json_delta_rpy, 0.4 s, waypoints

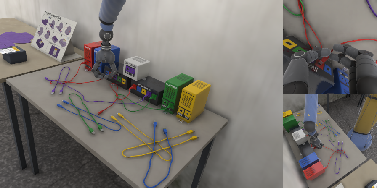R 732 -632 49, -3 0 -100, 9 100 0, 0, tips 0 -9 158, 15 17 159, -15 8 160. Base. Camera -518 -732 673, 86 -9 -50, -4 -99 11

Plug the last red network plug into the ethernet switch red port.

{"arm": {"position": {"x": 7.7, "y": -5.5, "z": -1.8}, "rotation": {"roll": -0.8, "pitch": -2.2, "yaw": 0.0}, "thumb": {"thumb_x": 0.0, "thumb_y": 2.1, "thumb_z": -1.3}, "index": {"index_x": 0.0, "index_y": 0.1, "index_z": 0.1}, "middle": {"middle_x": 0.0, "middle_y": -3.4, "middle_z": -1.7}}}
